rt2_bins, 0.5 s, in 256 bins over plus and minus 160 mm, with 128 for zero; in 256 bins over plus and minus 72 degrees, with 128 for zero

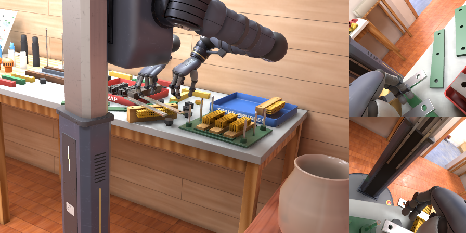R 314 11 126, 0 3 -100, -98 18 1, 40, tips 15 20 124, 24 74 125, 6 75 125, -10 40 66, -22 40 59. L 309 217 83, 1 0 -100, 100 -5 1, 40, tips 15 -19 124, 24 -74 125, 6 -74 125, -10 -40 66, -21 -39 60. Base. Camera -775 -1063 561, 66 68 -32, 73 -68 6

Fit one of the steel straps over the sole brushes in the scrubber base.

0 119 143 96 125 128 139 149 128 128 128 128 128 128 128 128 128 128 128 128 128 128 128 128 128 128 128 128 128 149 128 128 128 128 128 128 128 128 128 128 128 128 128 128 128 128 128 128
